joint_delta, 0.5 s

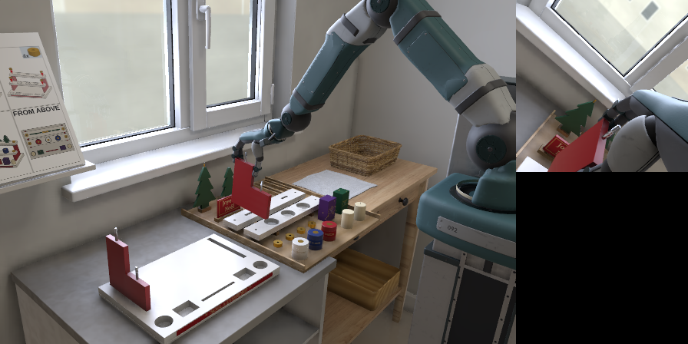R joints 94 41 105 -18 1, 33 -641 1005, -1 -25 -97, -7 -97 25, 59, tips 15 8 124, 21 88 125, 4 76 124. Torso joints 740. Base. Camera 928 182 1439, -71 -61 -35, -67 75 3

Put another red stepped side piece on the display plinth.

R501499500501500485t502520498i499484499m500500500 B607500499
